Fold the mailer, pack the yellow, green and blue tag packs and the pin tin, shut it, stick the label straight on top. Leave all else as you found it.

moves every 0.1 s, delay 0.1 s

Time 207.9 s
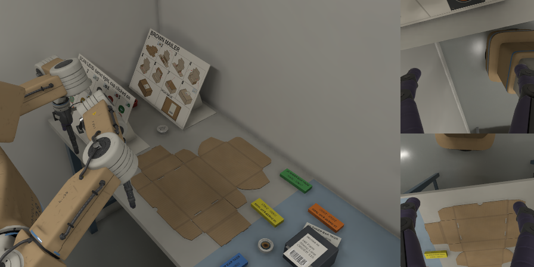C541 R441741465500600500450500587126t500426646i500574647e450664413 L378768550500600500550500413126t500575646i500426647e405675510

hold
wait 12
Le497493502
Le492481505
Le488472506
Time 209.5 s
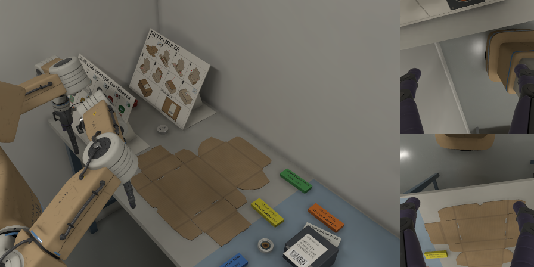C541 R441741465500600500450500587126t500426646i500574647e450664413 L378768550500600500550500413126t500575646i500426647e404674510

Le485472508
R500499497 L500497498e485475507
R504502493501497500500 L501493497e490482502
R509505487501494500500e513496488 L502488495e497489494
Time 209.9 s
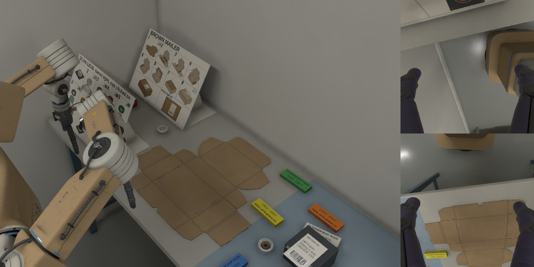C541 R442741464500600500450500586126t500426646i500574647e450664413 L378768550500600500550500413126t500575646i500426647e398662513

R516510477501490501500e519490478 L504480492e500487487
R522515468501486502500e525490470 L504474489
R524517464502484502500e528497468 L505472487
R525518464502483502500e528504468 L506471488
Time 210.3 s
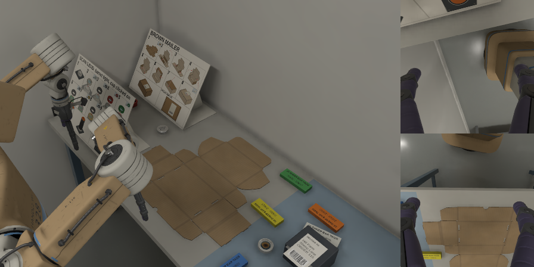C541 R449747454498600502436498577126t500426646i500574647e459661403 L380759547500600500550500413126t500575646i500426647e397655508

R525518464502483502500 L506471489
R524517467502484502500 L505473489
R517512475501489501500 L503479491
R510507484500493501500 L502486494
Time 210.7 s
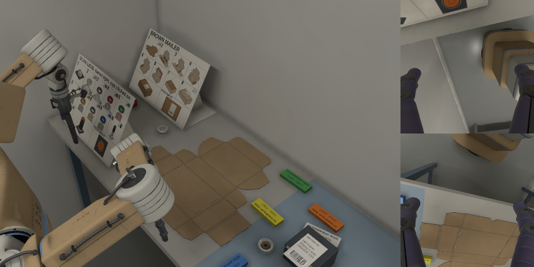C541 R460755440495600504419493559126t500426646i500574647e470664388 L383748542500600500550500413126t500575646i500426647e396647498

R505503491500496500500 L500493497
hold
L499499499
hold
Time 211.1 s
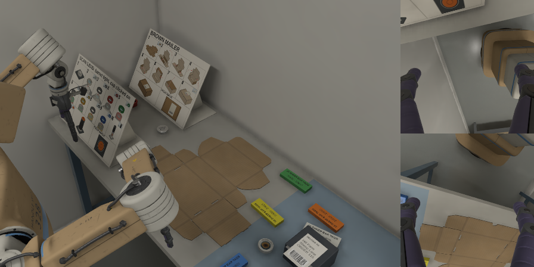C541 R462757437494600504416493554126t500426646i500574647e473665384 L383746541500600500550500413126t500575646i500426647e395645496

hold
hold
R499498499 L499498498
R499497498 L499497498
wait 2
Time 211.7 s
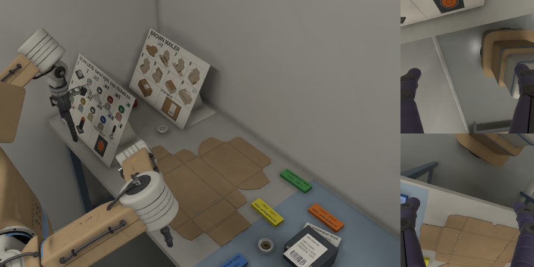C541 R462756437494600504417493555126t500426646i500574647e473665384 L383745541500600500550500413126t500575646i500426647e395645495

R499499499
hold
L503496499502502498500
L509491498504504495500
L519482498507508491500e493488484
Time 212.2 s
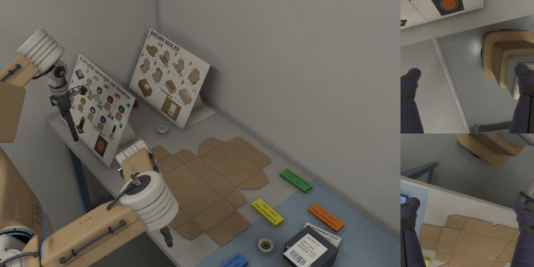C541 R462756437494600504417493555126t500426646i500574647e473665384 L385744541502600502548500412126t500575646i500426647e395645495

L530473499511513486500e484478479
L537469499513515483500e477474479
L539467498514516481500e476477482
L540467499514517481500e482484486
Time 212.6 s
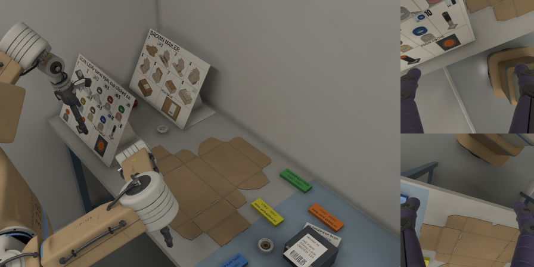C541 R462756437494600504417493555126t500426646i500574647e473665384 L399733541525596515531507405126t500575646i500426647e389636486

L540470499514516481500e492493491
L541475500513516482500e499499498
L542482499513515483500e502502505
L541491498511514484500e507506512
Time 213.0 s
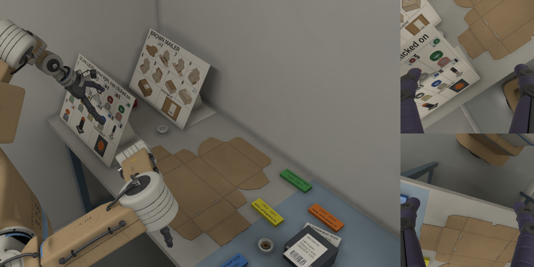C541 R462756437494600504417493555126t500426646i500574647e473665384 L418721542553581524511521403126t500575646i500426647e384632481

L541499497510513485500e512511517
L543509497510511486500e518517520
L543517496509510487500
L544523495508509488500
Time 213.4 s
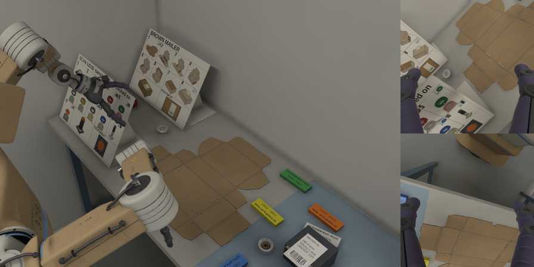C541 R462756437494600504417493555126t500426646i500574647e473665384 L437722540573564524499535406126t500575646i500426647e388636486

L544526495507509489500
L545528494507509489500
L543528495508508489500
L544529495508508490500
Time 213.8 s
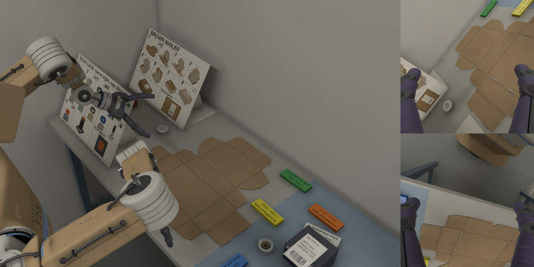C541 R462756437494600504417493555126t500426646i500574647e473665384 L458733538585550519493546411126t500575646i500426647e399650494

L545529495508509490500e522550507
L543528495507509490500e519552505
L544529494507508489500e515553505
L543529494507508489500e508552507
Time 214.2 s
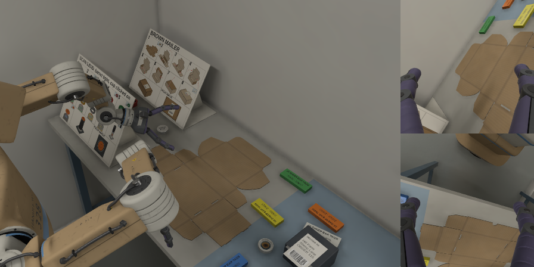C541 R462756437494600504417493555126t500426646i500574647e473665384 L478745537593535511489556418126t500575646i500426647e408669497

L544529494508508490500e504554510
L541527496507508491500e499555514
L537525497507507491500e493560515
L534524497506506492500e486564516
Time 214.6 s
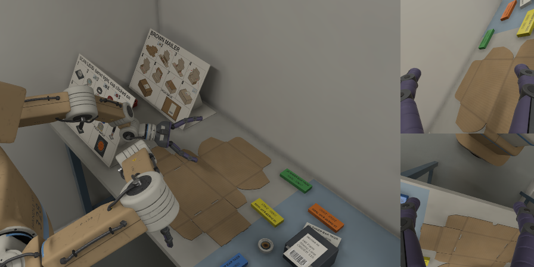C541 R462756437494600504417493555126t500426646i500574647e473665384 L498757534598520502488567426126t500575646i500426647e410692501

L526518498505504494500e480560517
L516512498503502496500e476554515
L506506497501501497500e481536509
Le491516503
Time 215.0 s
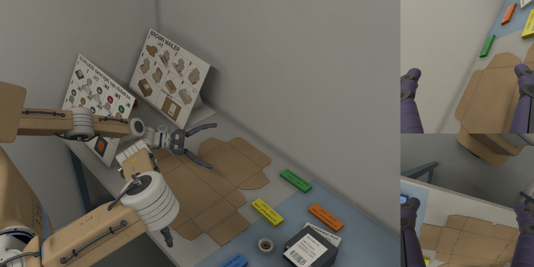C541 R462756437494600504417493555126t500426646i500574647e473664384 L509763533599512496489572431126t500575646i500426647e403716507

L496500498
hold
hold
hold
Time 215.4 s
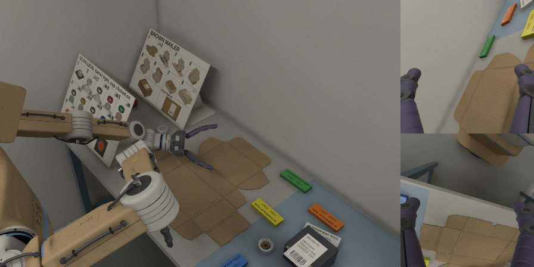C541 R462756437494600504417493555126t500426646i500574647e473665384 L509764533599511496489572431126t500575646i500426647e401719508

L497498499501500501500
L496498499501501502500
L496497500500501502500
L496497501500501502500
L496497502501502503500e498502503
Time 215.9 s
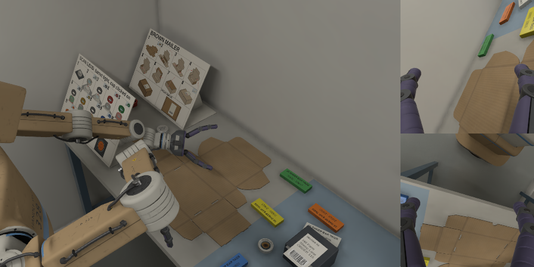C541 R462756437494600504417493555126t500426646i500574647e473665384 L509764534599513495487572432126t500575646i500426647e402718508

L496497502502502504500e500499502
L496497502502502505500e500499503
L497497503502502506500e499499503
L497496503502502506500e499499503
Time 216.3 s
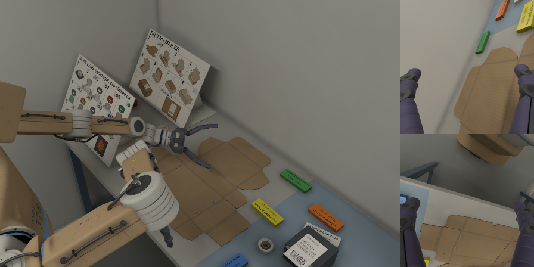C541 R462756437494600504417493555126t500426646i500574647e473665384 L508764536598519493481573434126t500575646i500426647e402717509

L496495504502502506500e500498503
L496494505502502507500e500497503
L497493505503501508500e501495503
L498492504503501508500e500495503
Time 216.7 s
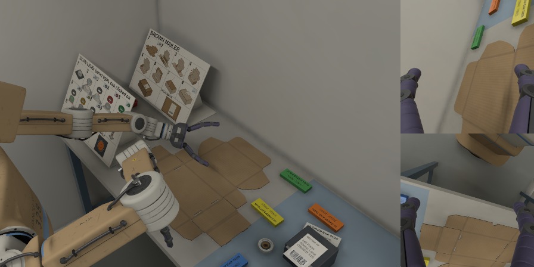C541 R462756437494600504417493555126t500426646i500574647e473665384 L508764538595529490472572437126t500575646i500426647e402716509

L498491505504500508500e501494503
L498490505504500508500e501494503
L499488505505499508500e502493502
L499488504505498509500e503493501
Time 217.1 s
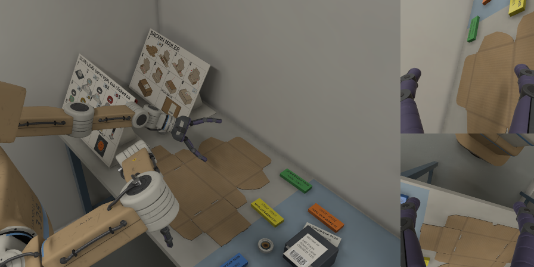C541 R462756437494600504417493555126t500426646i500574647e473665384 L509761541591541491462571441126t500575646i500426647e403713509

L500487503506498509500e501492501
L501486502506497508500e502492501
L501485501507496507500e504490499
L501484500507496507500e503491496
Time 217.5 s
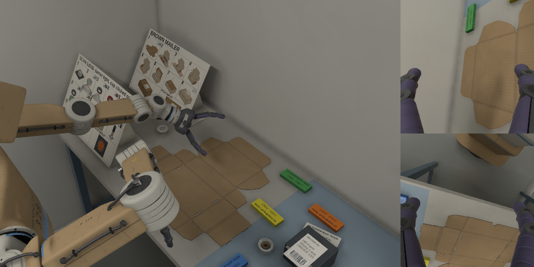C541 R462756437494600504417493555126t500426646i500574647e473665384 L510757544585553498455571446126t500575646i500426647e405709509

L502484498508496507500e502492498
L502485497508495506500e503493496
L502485497509494505500e504492494
L503484495509494503500e504492493
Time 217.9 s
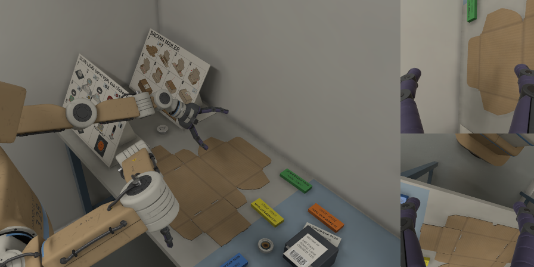C541 R462756437494600504417493555126t500426646i500574647e473665384 L513752545579561510451572451126t500575646i500426647e406706507

L502485494509494502500e505493492
Re501505501 L502486494510494502500e504494493
L502487493510495501500e505495493
L501488493509495500500e504497492
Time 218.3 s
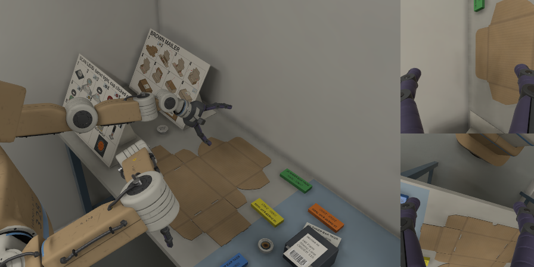C541 R462756437494600504417493555126t500426646i500574647e473665384 L516746543575562525452576457126t500575646i500426647e408703503

L501487493509495499500e503497492
L500490492510495499500e504499492
L500491492510496498500e504500492
L500491493509496497500e502499492
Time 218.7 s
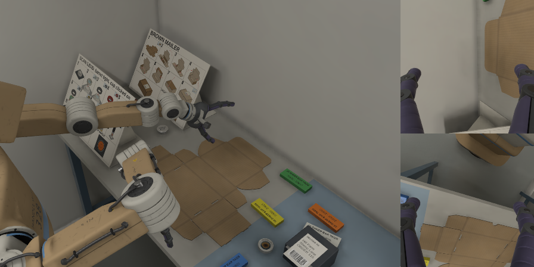C541 R462756437494600504417493555126t500426646i500574647e473665384 L518742541572557539455582464126t500575646i500426647e410703499

L499492494509497497500e503500493
L499493494509497497500e501500493
L498493494508498496500e502502494
L498493496507498496500e500501494
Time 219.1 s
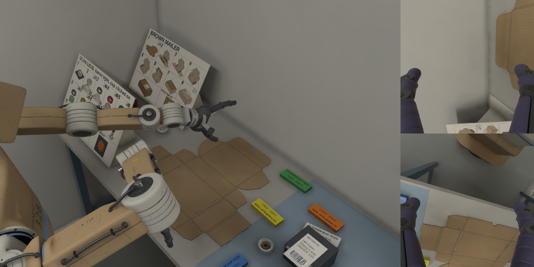C541 R462756437494600504417493555126t500426646i500574647e473665384 L520739539572548550460588474126t500575646i500426647e410703496

L498493496507499496500e501502494
L497494497507499496500e500504495
L497494496506499496500e499503496
L496495498506499496500e500503497
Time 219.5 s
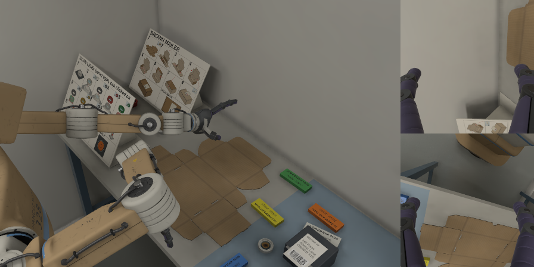C541 R462756437494600504417493555126t500426646i500574647e473665384 L521737538574538556466592483126t500575646i500426647e411704493

L496495499505500496500e501503499
L497494498504500497500
L496495498504500498500e499503498
L496495498504501497500e500502498
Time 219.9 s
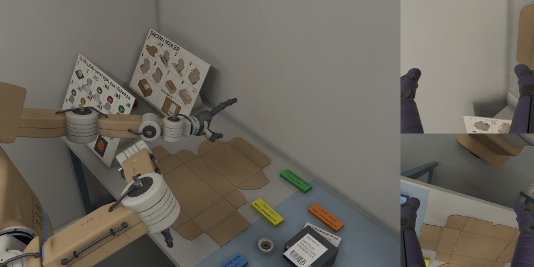C541 R462756437494600504417493555126t500426646i500574647e473666384 L522735538575529559471595489126t500575646i500426647e411705492

L496494498503501497500
L495497499502500498500
L495497499502500499500
hold
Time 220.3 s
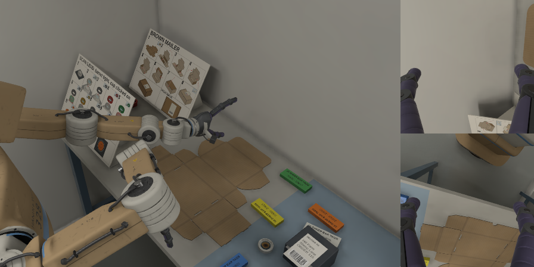C541 R462756437494600504417493555126t500426646i500574647e473665384 L522734537576524560475597494126t500575646i500426647e411706491

L496497499501500499500
hold
L495497499
hold
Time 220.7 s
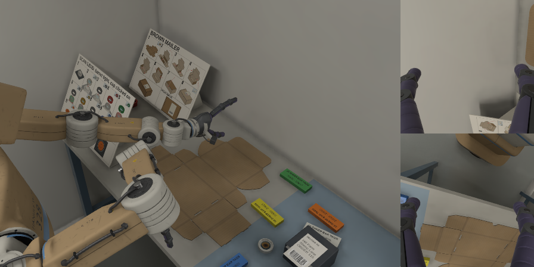C541 R462756437494600504417493555126t500426646i500574647e473666384 L522734537577522560475597496126t500575646i500426647e411707491

hold
L493495494499503502500e496486532
L486500495499505506500e489478553
L474509500499506511500e485477550
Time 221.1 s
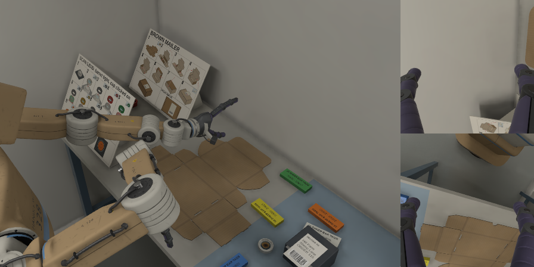C541 R462756437494600504417493555126t500426646i500574647e473665384 L523732535578523558475597496126t500574646i500426647e410704497

L468509493498512517500e481477547
L461509487497516523500e477477545
L456510485497518526500e478479537
L456510484497519527500e482482524
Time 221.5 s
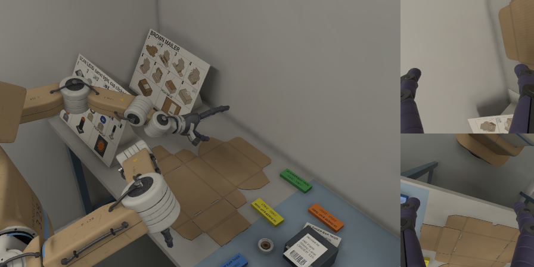C541 R462756437494600504417493555126t500426646i500574647e473665384 L510738533578542546453588500126t500574646i500426647e401694520

L456512483496520528500e487482516
L457511483496519528500
L457511483496519528500
L458512482496519528500
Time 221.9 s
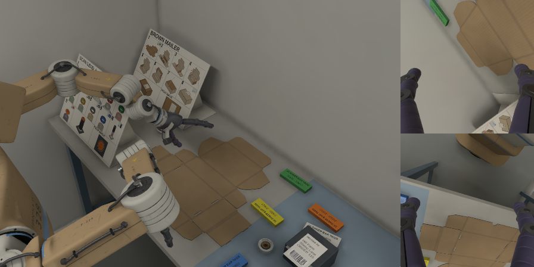C541 R462756437494600504417493555126t500426646i500574647e473665384 L491745525566572523425564515126t500574646i500426647e394686529

L458513482496519528500
L458512481496520528500e513485482
L458513481496520528500e516479475
L461512482497518526500e518480470
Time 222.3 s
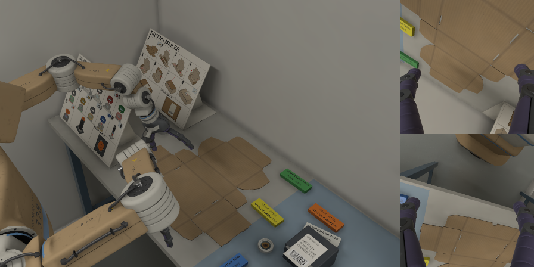C541 R462756437494600504417493555126t500426646i500574647e473665384 L473752518536593504413532537126t500574646i500426647e395681526

L470507487498513519500e517490473
L480503491498509513500e512495480
L488502495499505507500
hold
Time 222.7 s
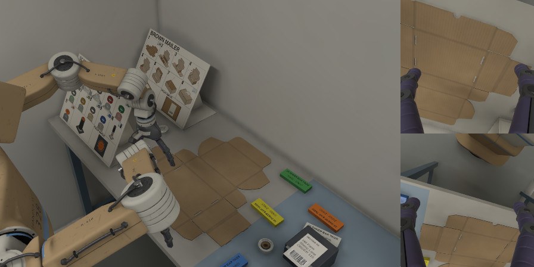C541 R462756437494600504417493555126t500426646i500574647e473665384 L459756512508600496416509554126t500574646i500426647e400675517

L497499499500500501500
hold
hold
hold
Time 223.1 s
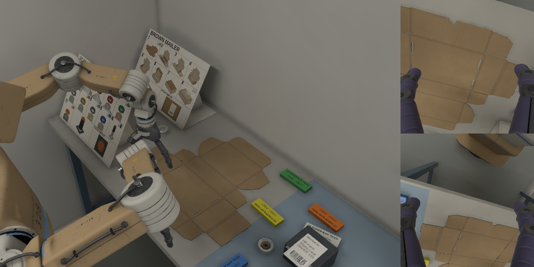C541 R462756437494600504417493555126t500426646i500574647e473665384 L458756512506600496417507555126t500574646i500426647e401674516

hold
L498499499
L497499499
hold
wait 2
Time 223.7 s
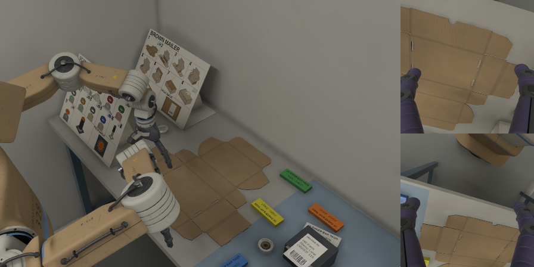C541 R462756437494600504417493555126t500426646i500574647e473665384 L458756512506600496417507555126t500574646i500426647e401674517

B502499502
B507498507
B514496513
B522494519
